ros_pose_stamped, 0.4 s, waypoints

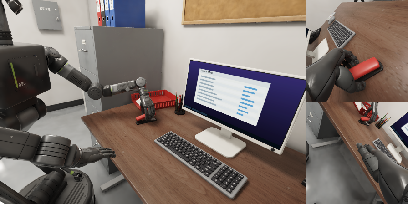R 482 -259 816, 1 5 -100, 28 96 5, 29, tips 56 104 75, 27 143 97, 4 153 102, -18 145 97, -40 123 85. L 594 275 775, 1 -2 -100, -53 85 -2, 54, tips 15 -12 124, 21 -81 125, 4 -82 126, -13 -81 121, -28 -84 109. Camera 749 -667 1285, -10 91 -39, 99 12 2
right_pose: {position: {x: 0.4823, y: -0.2591, z: 0.8164}, orientation: {x: 0.140, y: 0.990, z: 0.026, w: 0.003}}
right_gripper: {position: 0.0295}
right_thumb: {thumb_x: 0.0558, thumb_y: 0.1038, thumb_z: 0.0746}
right_index: {index_x: 0.0269, index_y: 0.1431, index_z: 0.0968}
right_middle: {middle_x: 0.0043, middle_y: 0.1534, middle_z: 0.1018}
right_ring: {ring_x: -0.0181, ring_y: 0.1449, ring_z: 0.0972}
right_little: {little_x: -0.0401, little_y: 0.1227, little_z: 0.0852}
left_pose: {position: {x: 0.5943, y: 0.2754, z: 0.7753}, orientation: {x: -0.276, y: 0.961, z: -0.009, w: 0.001}}
left_gripper: {position: 0.0538}
left_thumb: {thumb_x: 0.0149, thumb_y: -0.0124, thumb_z: 0.1242}
left_index: {index_x: 0.0210, index_y: -0.0809, index_z: 0.1253}
left_middle: {middle_x: 0.0039, middle_y: -0.0815, middle_z: 0.1256}
left_ring: {ring_x: -0.0126, ring_y: -0.0814, ring_z: 0.1215}
left_little: {little_x: -0.0279, little_y: -0.0839, little_z: 0.1095}

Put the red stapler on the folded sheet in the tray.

right_pose: {position: {x: 0.4824, y: -0.2589, z: 0.8164}, orientation: {x: 0.140, y: 0.990, z: 0.025, w: 0.003}}
right_gripper: {position: 0.0291}
right_thumb: {thumb_x: 0.0558, thumb_y: 0.1039, thumb_z: 0.0746}
right_index: {index_x: 0.0268, index_y: 0.1429, index_z: 0.0964}
right_middle: {middle_x: 0.0044, middle_y: 0.1528, middle_z: 0.1023}
right_ring: {ring_x: -0.0179, ring_y: 0.1449, ring_z: 0.0974}
right_little: {little_x: -0.0402, little_y: 0.1226, little_z: 0.0855}
left_pose: {position: {x: 0.5940, y: 0.2758, z: 0.7665}, orientation: {x: -0.275, y: 0.961, z: -0.009, w: 0.002}}
left_gripper: {position: 0.0512}
left_thumb: {thumb_x: 0.0149, thumb_y: -0.0154, thumb_z: 0.1242}
left_index: {index_x: 0.0210, index_y: -0.0785, index_z: 0.1253}
left_middle: {middle_x: 0.0039, middle_y: -0.0790, middle_z: 0.1256}
left_ring: {ring_x: -0.0126, ring_y: -0.0790, ring_z: 0.1215}
left_little: {little_x: -0.0279, little_y: -0.0820, little_z: 0.1095}
